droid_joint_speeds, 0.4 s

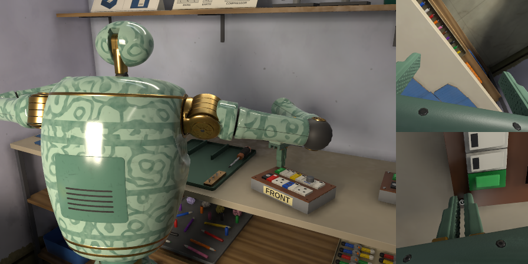R joints 42 79 -32 104 115 -109 -1, 445 -473 60, 0 0 -100, -83 56 0, 8. L joints 84 74 -67 120 128 -119 107, 437 351 126, -1 0 -100, -37 93 0, 110. Torso joints 213. Base. Camera -817 -398 595, 93 18 -31, 18 -98 -2

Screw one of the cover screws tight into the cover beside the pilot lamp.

[0.06, 0.01, -0.07, -0.01, 0.02, 0.02, 0.79, 1.00, 0.00, 0.00, 0.00, 0.00, 0.00, 0.00, 0.00, 0.00, 0.000, 0.000, 0.000, 0.000]
